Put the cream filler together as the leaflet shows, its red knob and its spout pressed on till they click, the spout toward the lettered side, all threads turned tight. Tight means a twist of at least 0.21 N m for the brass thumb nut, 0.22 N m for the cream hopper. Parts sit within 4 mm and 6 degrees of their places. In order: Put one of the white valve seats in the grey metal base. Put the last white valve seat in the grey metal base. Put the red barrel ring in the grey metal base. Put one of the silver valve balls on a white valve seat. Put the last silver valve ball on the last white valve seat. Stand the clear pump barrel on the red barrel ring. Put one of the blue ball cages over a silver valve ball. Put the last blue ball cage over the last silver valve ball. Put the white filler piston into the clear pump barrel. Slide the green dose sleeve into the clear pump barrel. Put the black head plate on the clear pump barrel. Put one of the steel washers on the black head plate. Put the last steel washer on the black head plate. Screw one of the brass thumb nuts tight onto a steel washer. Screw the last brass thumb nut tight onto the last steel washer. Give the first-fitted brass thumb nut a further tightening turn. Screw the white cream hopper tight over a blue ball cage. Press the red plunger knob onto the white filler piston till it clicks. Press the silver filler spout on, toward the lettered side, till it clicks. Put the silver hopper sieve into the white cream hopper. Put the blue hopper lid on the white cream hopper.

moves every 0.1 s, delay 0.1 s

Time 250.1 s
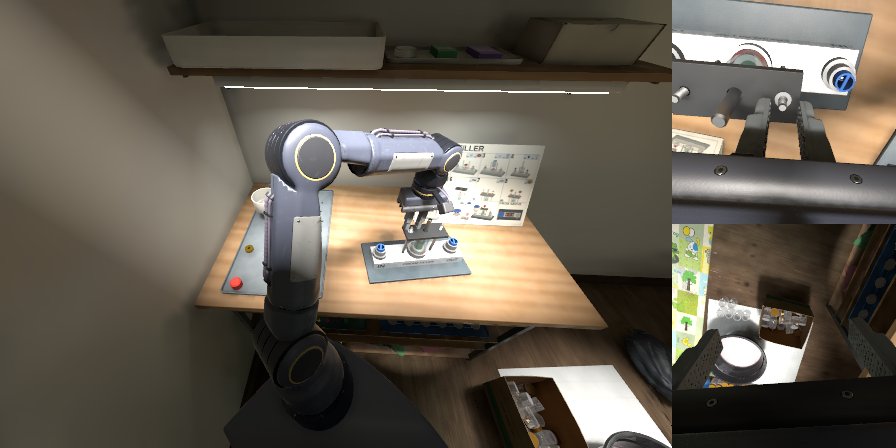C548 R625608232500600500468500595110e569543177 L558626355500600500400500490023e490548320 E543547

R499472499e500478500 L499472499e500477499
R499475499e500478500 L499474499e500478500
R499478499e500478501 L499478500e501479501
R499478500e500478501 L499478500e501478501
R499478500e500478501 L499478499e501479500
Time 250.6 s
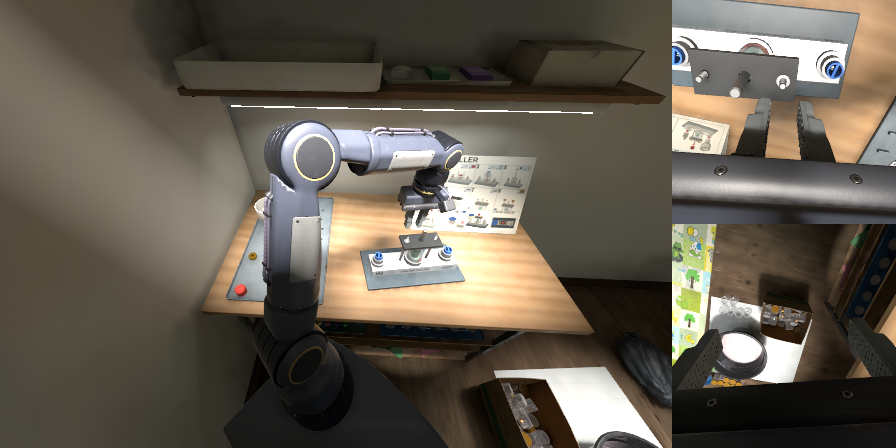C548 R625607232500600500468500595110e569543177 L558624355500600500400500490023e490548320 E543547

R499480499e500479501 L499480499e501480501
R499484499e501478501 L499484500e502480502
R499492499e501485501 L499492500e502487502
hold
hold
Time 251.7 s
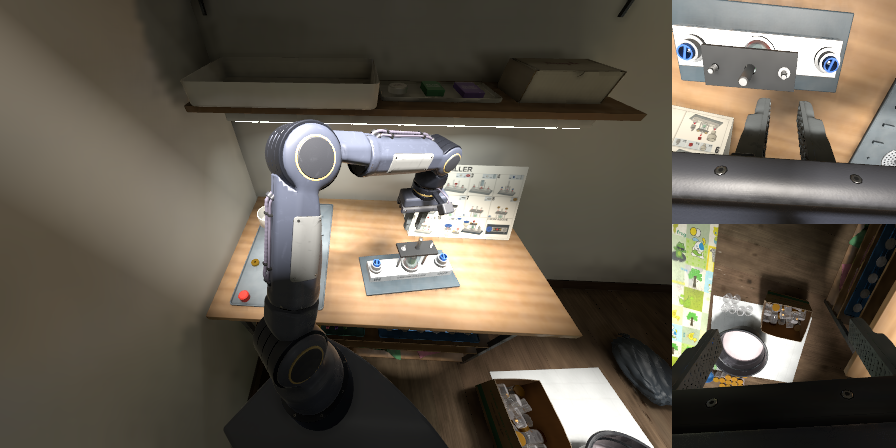C548 R625608232500600500468500595110e569543177 L558626355500600500400500490023e492548322 E543547

B521505443
B523505438
B521504441
B516503454
B509502471
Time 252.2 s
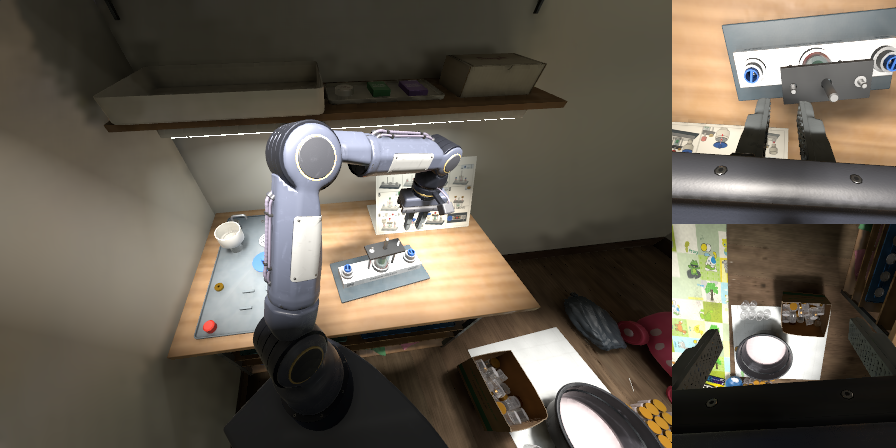C548 R625609231500600500468500595110e569543176 L558626355500600500400500490023e491548321 E543547

hold
hold
hold
hold
hold
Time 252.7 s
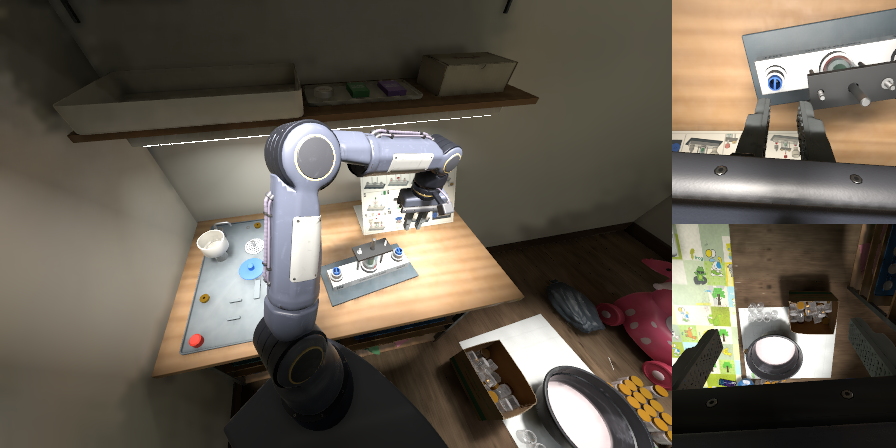C548 R625608232500600500468500595110e570543177 L558626355500600500400500490023e490548321 E543547

hold
hold
L490503503
L480507507
L466511512
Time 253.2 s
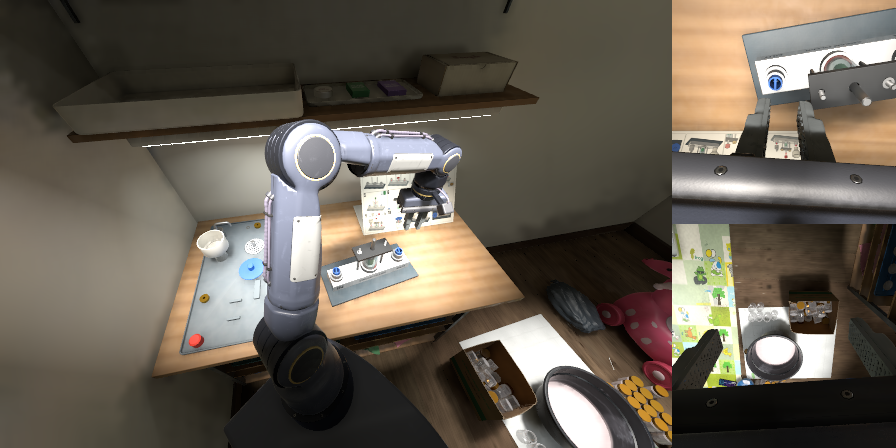C548 R625608232500600500468500595110e569543177 L555627356500600500400500491023e488548320 E543547

L457514515
L451516517500502500500
L449518518500505500500
L448518518500510500500
L448518518500514500500
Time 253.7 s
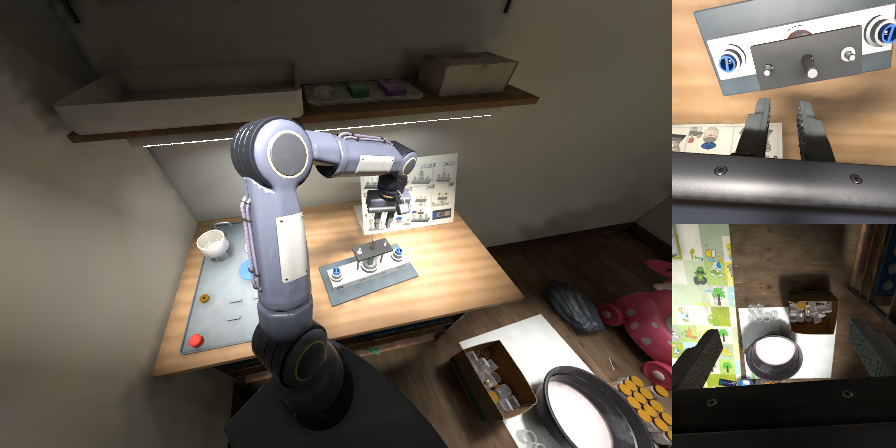C548 R625608232500600500468500595110e570542177 L533635364500600500400500495023e476546318 E543547

L447518519500517500500
L448518519500519500500
L449518518500519500500
L449518517500519500500
L448518518501519500500
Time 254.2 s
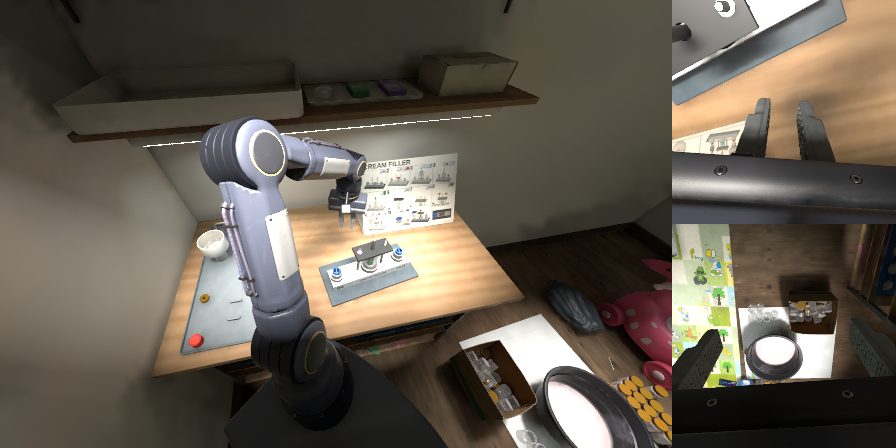C548 R625608232500600500468500595110e570542177 L506645374501600500404501526023e468547318 E543547

L449518518501519500500
L449518518500519501500
L448518518500519501500
L449518518500519500500
L449518518501519500500
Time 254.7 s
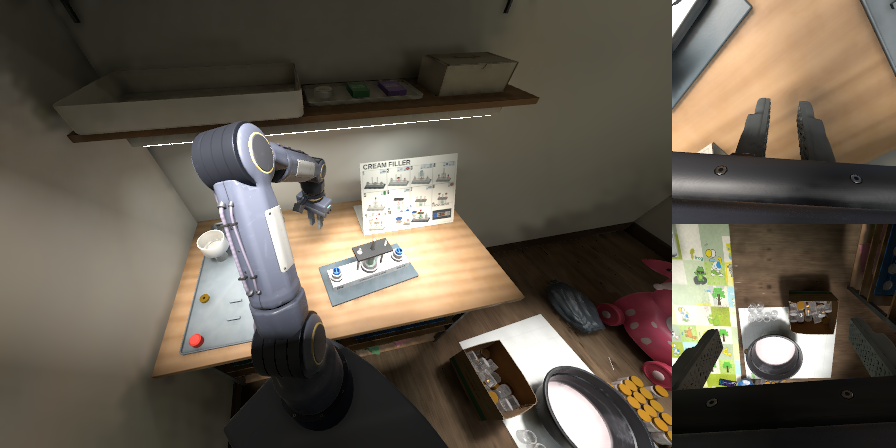C548 R626608232500600500468500595110e570542177 L480655384500600500418500557023e463552324 E543547

L450517518501518500500
L449517518500518500500
L449517518500519500500e479521516
L449518518501519500500e477523515
L449518518501519500500e477525515
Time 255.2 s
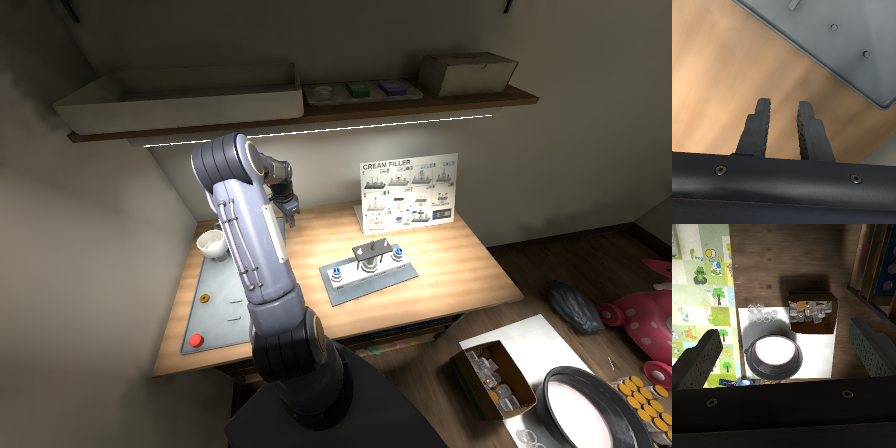C548 R626608232500600500468500595110e570542177 L453665394501600499441501581023e453562332 E543547

L449518518501519501500
L449518518501519501500
L449519519501519500500
L449519518500516500500
L449519518500513500500
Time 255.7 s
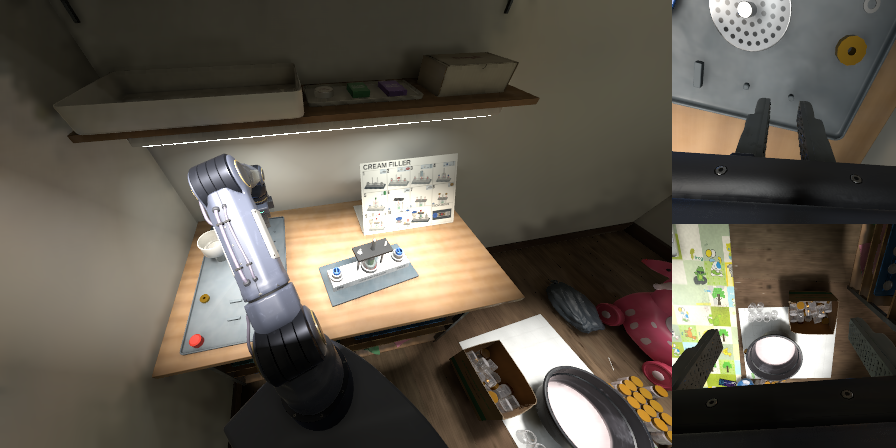C548 R626609232500600500468500595110e570542177 L427675405501600500471500596023e442579340 E543547

L453519517501509501500
L459518515
L470515511
L480511507500500500500
L491505504
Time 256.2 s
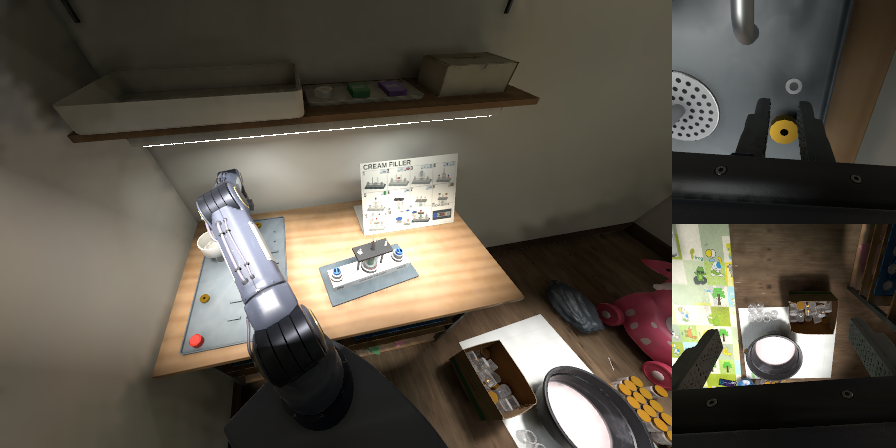C548 R626608232500600500468500595110e570542177 L407684412500600500481500598023e436600345 E543547

hold
L500498499
hold
L500499499
L500501499
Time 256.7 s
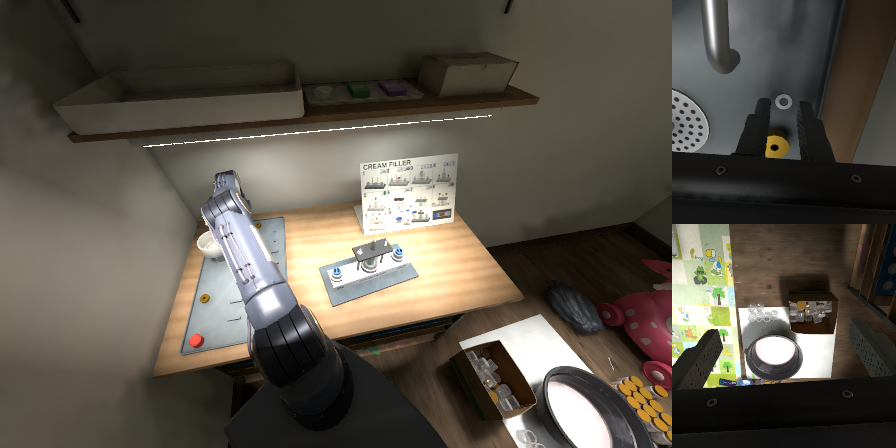C548 R626608232500600500468500595110e570542177 L405685413500600500481500598023e436601346 E543547

L501503499
L501505499
L501505499501500500500
L500505499
L500504498
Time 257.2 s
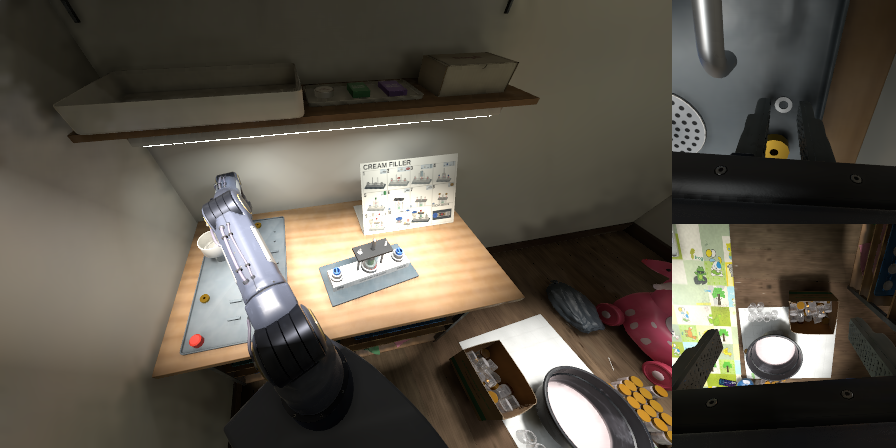C548 R626608232500600500468500595110e570542177 L405688413500600500481500598023e435602346 E543547

L500504499
hold
L500500499
L500499499
L500500499
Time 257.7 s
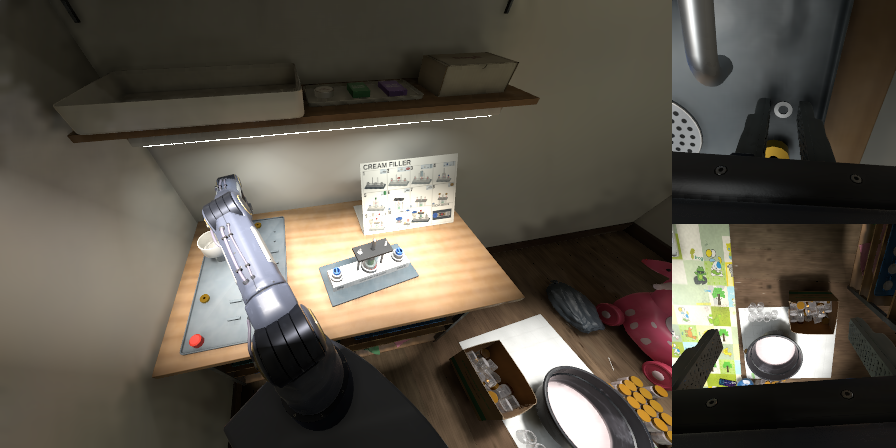C548 R626608232500600500468500595110e570542177 L405690413500600500481500598023e435603346 E543547

hold
L500500499
L500499499
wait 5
L500499499500500500487
hold
hold
hold
hold
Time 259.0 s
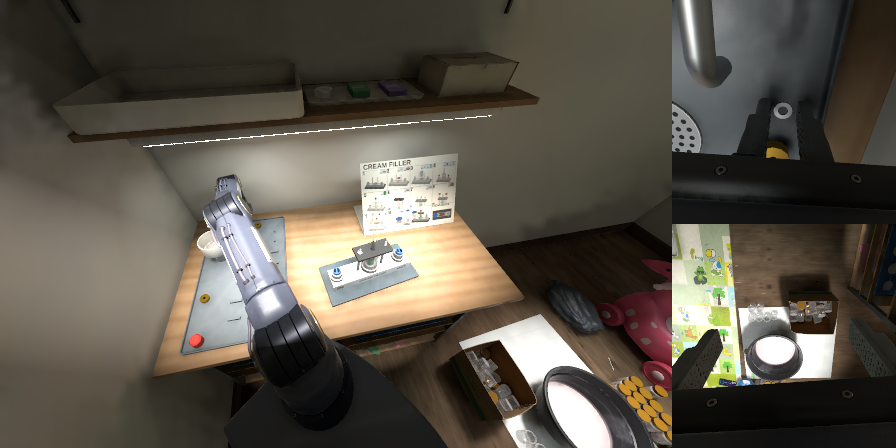C548 R626608232500600500468500595110e570542177 L405690413500600500481500598014e435604346 E543547

L501499499500500500494
L501499498500500500494
hold
L500499499
hold
hold
